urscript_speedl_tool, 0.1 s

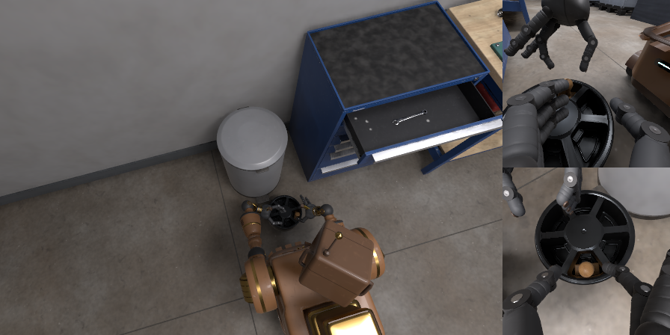R 253 1774 377, -54 83 14, 25 0 97, 56, tips 0 -44 145, 23 103 129, 0 30 147, -23 103 129. L 133 1767 351, 91 37 -20, -21 0 -98, 58, tips 0 43 145, 23 -32 147, 0 -32 147, -23 -32 147. Camera 1975, -3 93 36, 100 3 0

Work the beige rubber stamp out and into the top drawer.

speedl(in_tool([-0.006, 0.001, 0.006, 0.02, -0.04, -0.04]), a=5) # right
rq_move(164) # right
set_thumb([0.000, 0.036, 0.000]) # right
set_index([0.000, 0.000, 0.000]) # right
set_middle([0.000, 0.000, 0.000]) # right
set_ring([0.000, 0.000, 0.000]) # right
speedl(in_tool([-0.009, -0.030, 0.055, 0.00, 0.00, 0.00]), a=5) # left
rq_move(159) # left
set_thumb([0.000, 0.011, -0.005]) # left
set_index([0.000, 0.014, -0.004]) # left
set_middle([0.000, 0.014, -0.004]) # left
set_ring([0.000, 0.014, -0.004]) # left
